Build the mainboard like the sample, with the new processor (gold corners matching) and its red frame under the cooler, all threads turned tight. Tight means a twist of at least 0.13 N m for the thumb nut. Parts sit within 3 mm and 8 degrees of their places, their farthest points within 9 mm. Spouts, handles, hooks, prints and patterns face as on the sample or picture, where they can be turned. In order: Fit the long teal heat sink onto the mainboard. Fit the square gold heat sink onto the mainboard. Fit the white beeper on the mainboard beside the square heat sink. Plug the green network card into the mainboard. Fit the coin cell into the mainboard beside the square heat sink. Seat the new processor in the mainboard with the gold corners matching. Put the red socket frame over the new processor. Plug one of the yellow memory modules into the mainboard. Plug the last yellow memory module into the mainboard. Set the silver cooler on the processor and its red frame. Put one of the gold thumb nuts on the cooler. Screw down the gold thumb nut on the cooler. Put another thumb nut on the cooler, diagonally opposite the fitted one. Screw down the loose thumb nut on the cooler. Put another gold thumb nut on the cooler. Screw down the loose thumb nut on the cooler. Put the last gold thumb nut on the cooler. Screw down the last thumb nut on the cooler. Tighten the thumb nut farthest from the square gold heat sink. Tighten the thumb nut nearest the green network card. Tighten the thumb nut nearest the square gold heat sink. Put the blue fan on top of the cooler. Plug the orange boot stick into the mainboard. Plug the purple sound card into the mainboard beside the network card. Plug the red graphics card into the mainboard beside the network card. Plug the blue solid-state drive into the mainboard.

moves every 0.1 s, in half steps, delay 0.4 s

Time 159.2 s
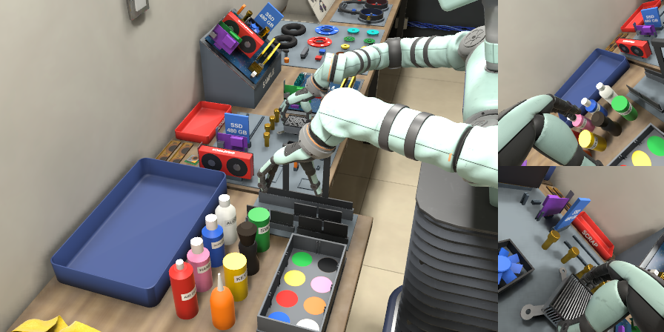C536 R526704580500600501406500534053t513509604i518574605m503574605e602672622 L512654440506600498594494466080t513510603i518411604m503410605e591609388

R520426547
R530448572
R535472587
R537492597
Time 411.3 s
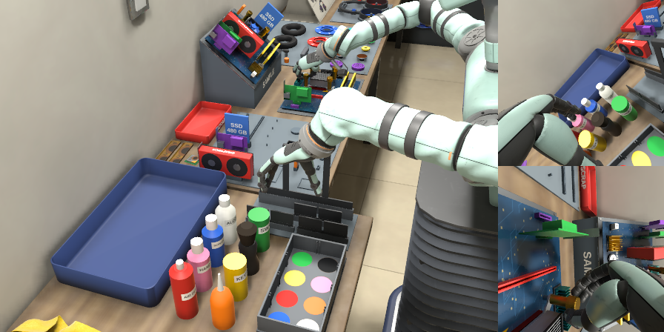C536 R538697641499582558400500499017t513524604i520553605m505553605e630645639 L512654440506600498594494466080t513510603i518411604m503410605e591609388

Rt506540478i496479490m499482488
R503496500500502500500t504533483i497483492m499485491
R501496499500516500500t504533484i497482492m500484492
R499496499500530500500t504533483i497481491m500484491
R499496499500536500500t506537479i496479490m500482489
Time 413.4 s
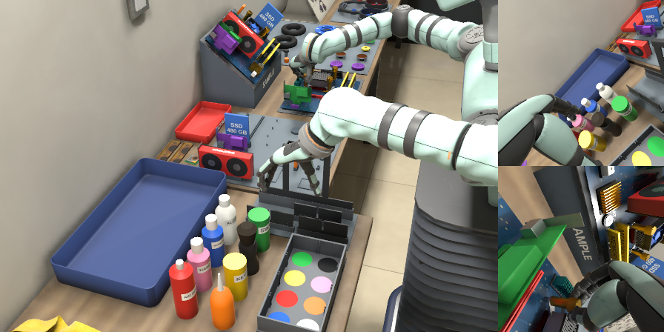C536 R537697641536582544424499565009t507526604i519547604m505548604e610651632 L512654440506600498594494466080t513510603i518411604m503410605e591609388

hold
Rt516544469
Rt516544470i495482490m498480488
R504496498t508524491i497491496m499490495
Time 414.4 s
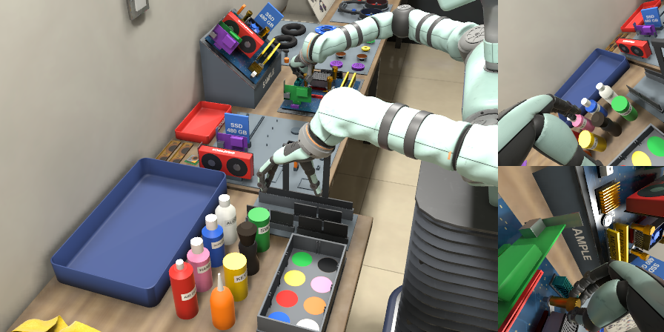C536 R537697641536582544424499565012t508524604i521547604m505550605e610651632 L512655440506600498594494466080t513510603i518411604m503410605e591609388

Rt504495501i500510501m500509500
Rt504498501i498509501m500506501
Ri498503501m500501501
Rt502501500m500499500
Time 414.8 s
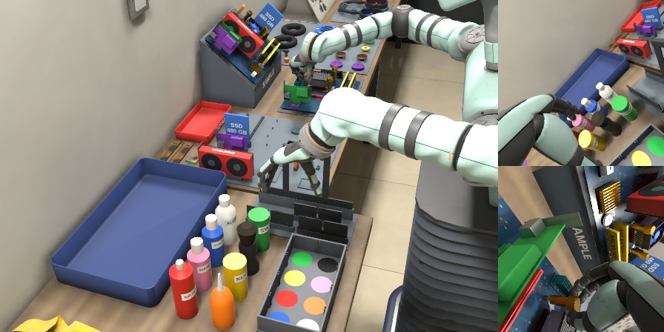C536 R537697641537582544424500565017t508522604i522550604m506553604e609651631 L512654440506600498594494466080t513510603i518411604m503410605e591609388

R503496500i500499500
R503484500t501501500
R503468500
R505460497500498500500
R510458495499492501500
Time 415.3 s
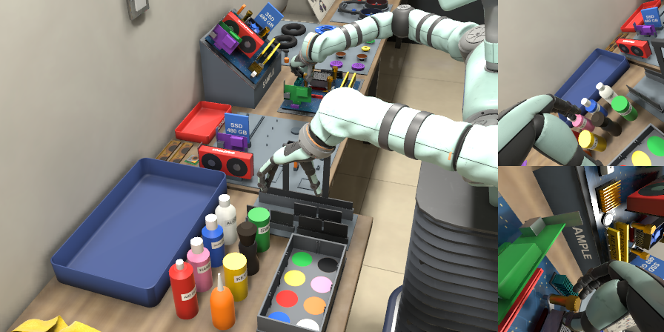C536 R537697641537582544424500565028t512519604i520560605m506559606e609651632 L512654440506600498594494466080t513510603i518411604m503410605e591609388

R517460496496484502500
R525464493495476503500
R529468491495470503500
R531470490496466502500
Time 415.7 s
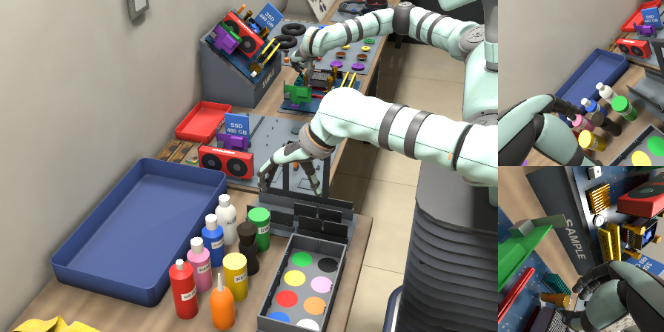C536 R538692641537582544424500565026t512520604i520559605m506559605e610648632 L512654440506600498594494466080t513510603i518411604m503410605e591609388

R532470488497464500500
R532472488497464500500
R532472491499466501500
R533476489501466501500
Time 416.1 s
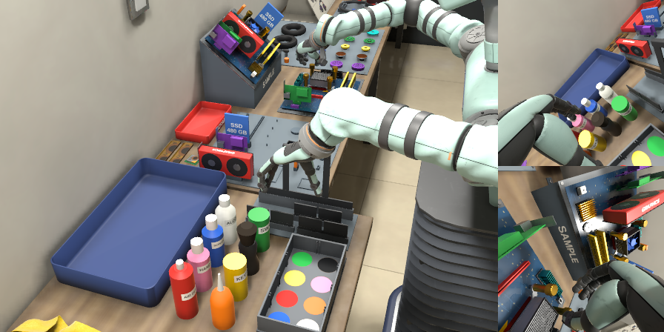C536 R542684640527584547414500550026t512520604i520559605m506559605e619643636 L512654440506600498594494466080t513510603i518411604m503410605e591609388

R532482488503464500500
R531488490503466500500
R528500490503470500500
R524516491506474500500
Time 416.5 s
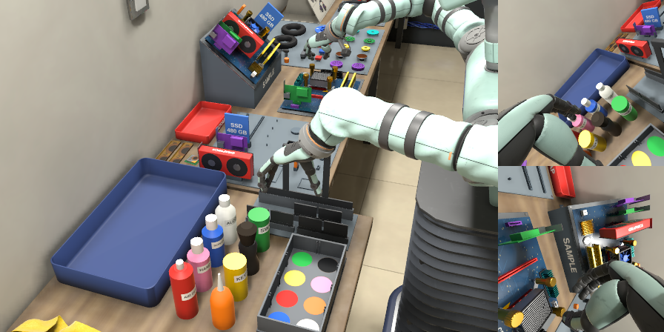C536 R548678637513585552403500525026t513520604i520559605m506559605e633638639 L512654440506600498594494466080t513510603i518411604m503410605e591609388

R518534495504480498500
R511554496501488499500
R507564498
R504566498
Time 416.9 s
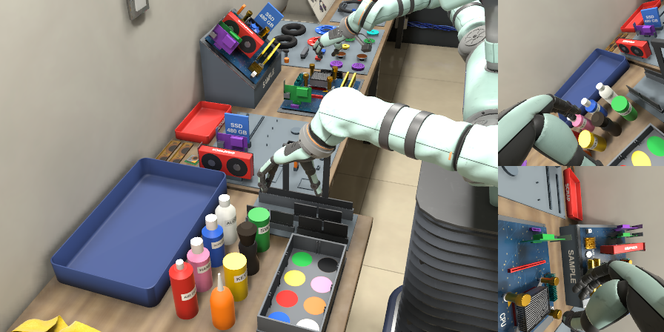C536 R554677635499583556400499499026t513520604i520559605m506559605e646632638 L512654440506600498594494466080t513510603i518411604m503410605e591609388

R503552500
R503536500
R501518499
R501504499
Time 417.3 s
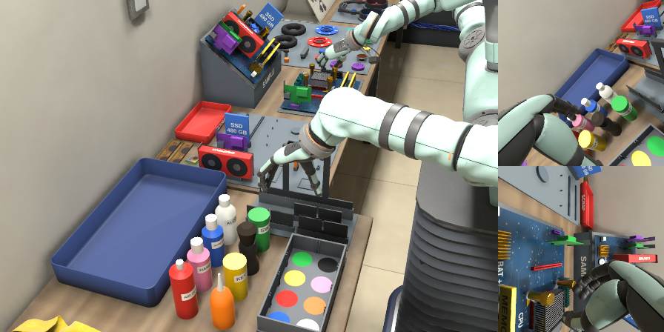C536 R556688634494582557401500489026t513520604i520559605m506559605e649633638 L512654440506600498594494466080t513510603i518411604m503410605e591609388

hold
hold
Rt500505500i500496500m500496500
hold
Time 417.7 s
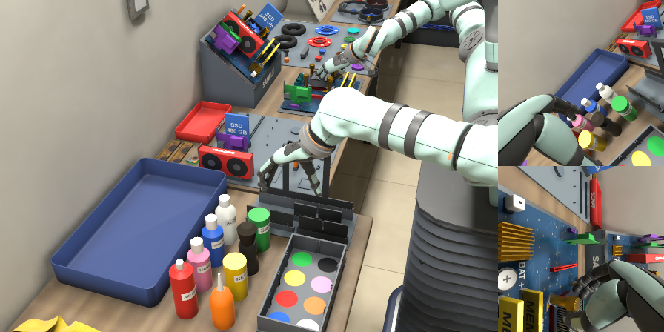C536 R556697634494582557401500489026t513520604i520559605m506559605e647638639 L512654440506600498594494466080t513510603i518411604m503410605e591609388

Ri500496500m500496500
Rt500504500i500495500m500495500
Rt500499500
Rt500499500i500495500m500495500
Ri500495500m500499500
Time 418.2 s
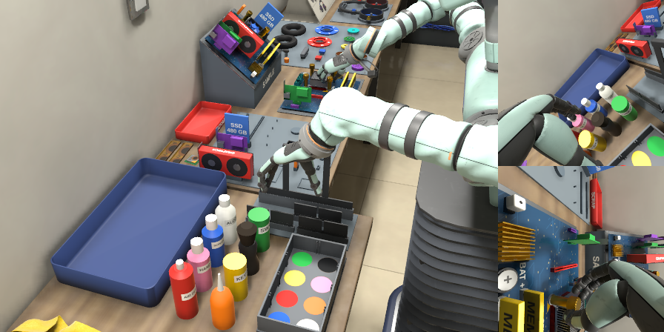C536 R556697634494582557401500489021t513523604i520556605m506556605e647638639 L512654440506600498594494466080t513510603i518411604m503410605e591609388

Ri500495500m500501500
Rt500505499i499499499m500498499
Rt501510497i499497498m499495498
Rt501515496i498495497m499493497
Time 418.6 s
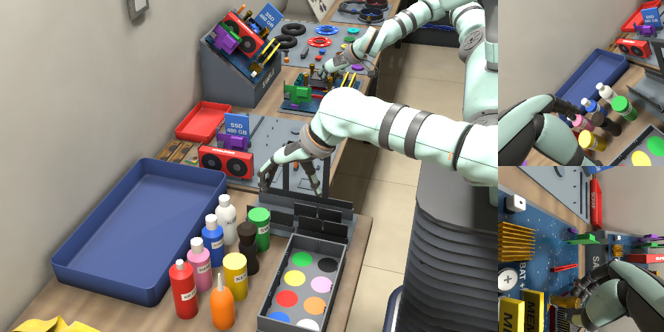C536 R556697634494582557401500489016t513524605i520552605m506552605e647638639 L512654440506600498594494466080t513510603i518411604m503410605e591609388

Rt501513496i499493497
Rt500508498i499495499m500496499
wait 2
Rm500495498
hold
Rt501517494i498491496m499491495
Rt503528488i497486494m499486493
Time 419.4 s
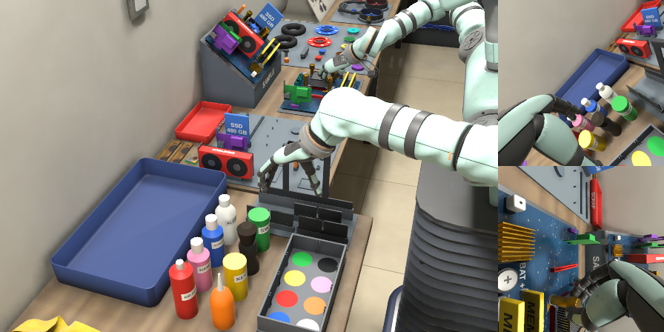C536 R556697634494582557401500489012t513526604i520550605m505551605e647638639 L512654440506600498594494466080t513510603i518411604m503410605e591609388

R501496499501508501500t504532484i497484492m499484491
R500496500501524501500t504532484
R497496500500536500500i498484493
R497496500500538500500t505533483i498483493m499483491e456524501
R499496501500538500500t506538478i497482492m499481489
R500496500500538500500t507537479i495485493m498481490
R500496500501538499500t507533483i494491496m498483491
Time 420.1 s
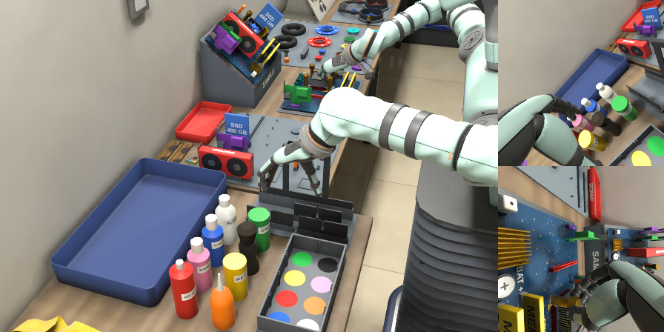C536 R556697634501582557400500501010t512527604i519549604m505550605e645640639 L512654440506600498594494466080t513510603i518411604m503410605e591609388

R500494503503538500500t509536480i497487494m498481490
R502494504503538500500t511540476i497485493m498479488
R500494506501538499500t512543471i496484491m499477486
R502494504501528499500
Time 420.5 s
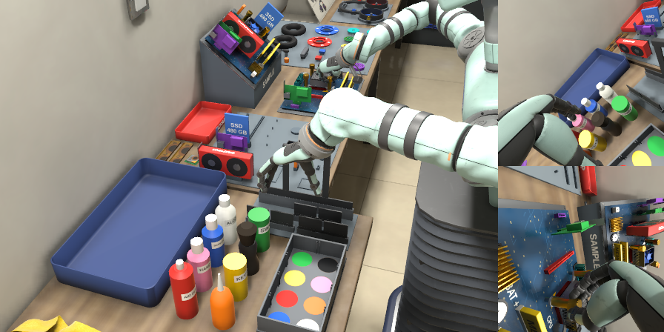C536 R556697634517582554404500530009t509527604i520545604m506550605e636645639 L512655440506600498594494466080t513510603i518411604m503410605e591609388

Ri497483491
Ri496484492
hold
R503496500500500500500
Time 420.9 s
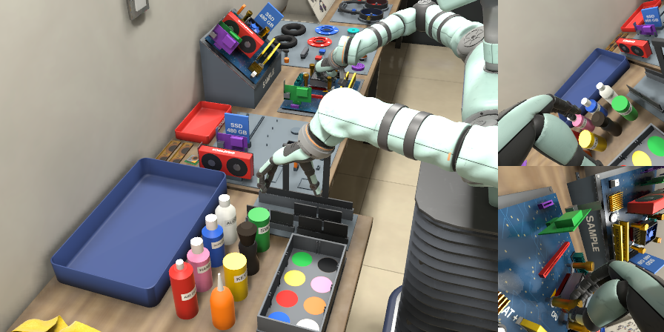C536 R555697634532582548416501554009t508527604i519545604m506550605e626649638 L512655440506600498594494466080t513510603i518411604m503410605e591609388

hold
Rt513543470i496486492m498476485
hold
hold
hold
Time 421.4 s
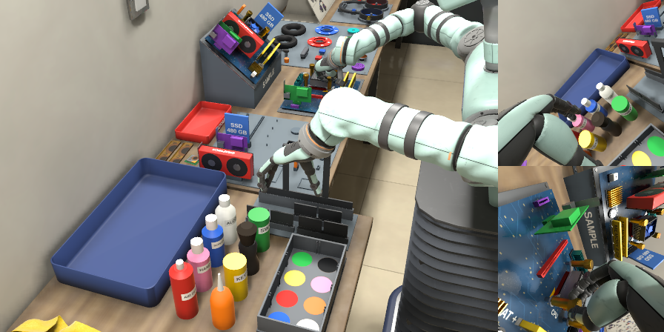C536 R555697634532582548417500556008t508527604i521544603m506550605e625650637 L512654440506600498594494466080t513510603i518411604m503410605e591609388

hold
R506492502503486500500t513537480i498488495m500481490
R507492504503470500500t504513496i499496498m500493497
R510492504500464500500t500499500i500501500m501500500
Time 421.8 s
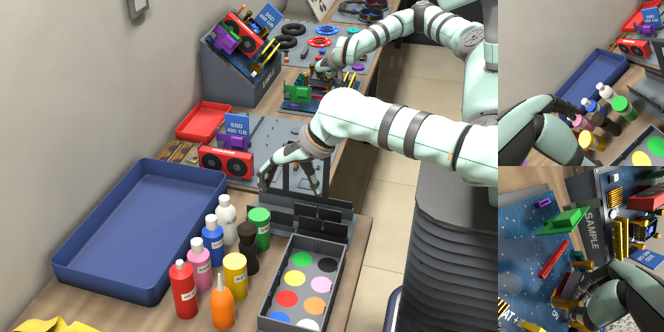C536 R555698634532582547417500556008t507527603i519545603m504551605e625650637 L512655440506600498594494466080t513510603i518411604m503410605e591609388

R510494504500464500500t499499500m500501500
R507496504500462500500t498499499i500500499m500501499
R506496502500462500500t498498499i500500499m500502499
R507496501500462500500t500494500i500504500m500506500
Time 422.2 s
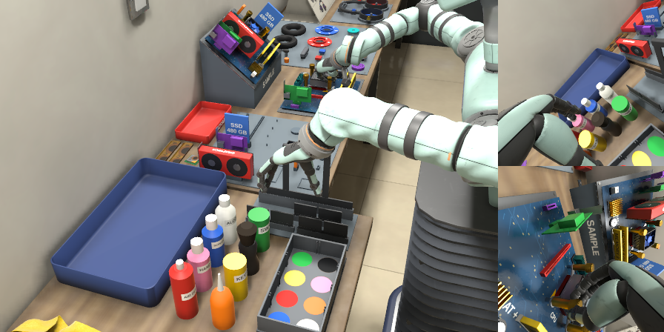C536 R555697634525582552410500543010t509526604i519547604m504551605e628649638 L512654440506600498594494466080t513510603i518411604m503410605e591609388

R507498501500462500500t503494500i500509500m500507500
R506498500500460500500t504496501i500510501m501504501
R506496500500462500500t504499501
R504496498501478501500t502501501i501502501
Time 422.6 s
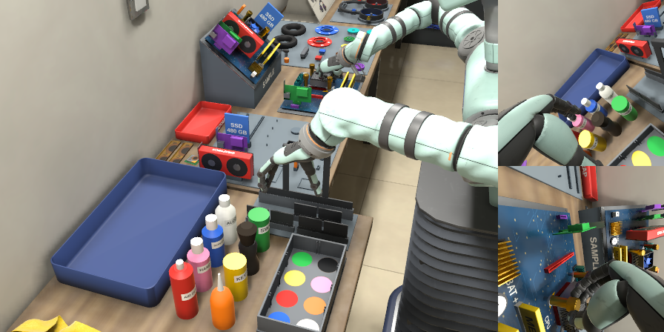C536 R556697634510582557401500517016t508524603i519550604m504553604e638645639 L512654440506600498594494466080t513510603i518411604m503410605e591609388

Ri501499500
Rt501501500
Rt501505500i500498500m500497500
Rt501506500i500496501m500494500
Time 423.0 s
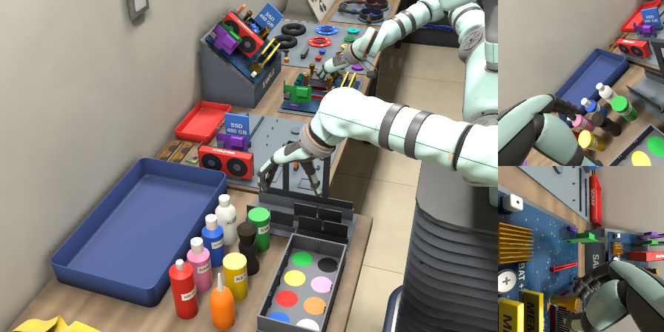C536 R556697634495582558400500490028t512519604i519560605m505559605e647639639 L512654440506600498594494466080t513510603i518411604m503410605e591609388

hold
Rt500505500i500495500m500494500
Rt500500499i500493500m500494500
Ri500493499m500494499
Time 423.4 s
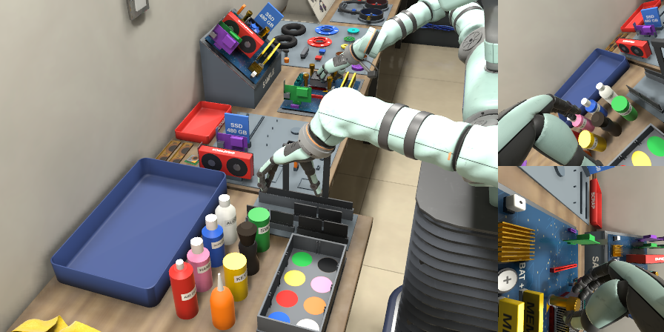C536 R556697634494581558401500489023t512522605i520558605m505557606e647639639 L512654440506600498594494466080t513510603i518411604m503410605e591609388

Ri500493499m500499499
Rt500501500i500498500m500498499
Rt502520494i498491497m499490496
Rt504535484i496484493m499482491
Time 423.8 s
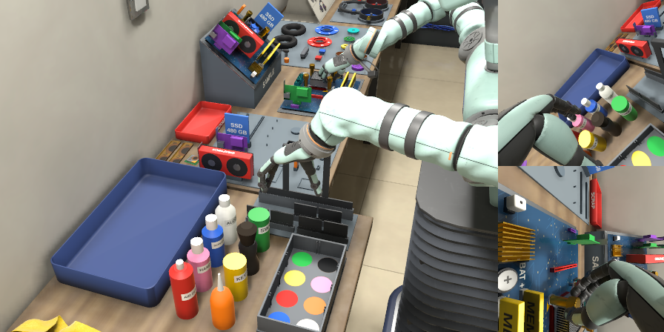C536 R556697634494581558401500489015t513524605i520552606m505551606e647638639 L512654440506600498594494466080t513510603i518411604m503410605e591609388

R503498500500502500500t504534483i496483492m499482490
R501496501500516500500t504533483i497482492m500482490
R499496501500530500500t505536480i498480490m501480488
R497496503500536500500t507539476i499477488m501477486
